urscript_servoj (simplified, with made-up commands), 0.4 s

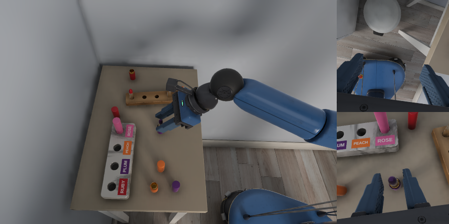R joints 34 2 95 20 -62 148, 534 -437 61, 65 -7 -75, -10 -99 0, 34. L joints -32 25 86 2 -105 -153, 519 -64 130, 7 -8 -99, -10 -99 7, 94. Torso joints 721. Camera 593 -148 612, -13 -50 -86, -98 18 5
right: servoj([0.5888, 0.0399, 1.6633, 0.3569, -1.0756, 2.5850])
right: rq_move(164)
left: servoj([-0.5530, 0.4395, 1.4991, 0.0349, -1.8373, -2.6769])
left: rq_move(0)
set_torso([0.721])

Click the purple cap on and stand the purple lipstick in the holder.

right: servoj([0.5826, 0.0393, 1.7945, 0.3687, -1.2156, 2.5799])
left: servoj([-0.5527, 0.4389, 1.5000, 0.0351, -1.8374, -2.6771])
